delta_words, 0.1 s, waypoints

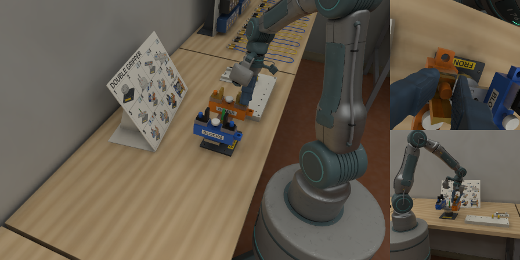R 197 672 902, -11 96 -24, -39 -27 -88, 21. Base. Camera 1695, 2 67 74, 100 -3 0

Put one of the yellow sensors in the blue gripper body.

R up 24 away 1 tipaway 0 B500500500
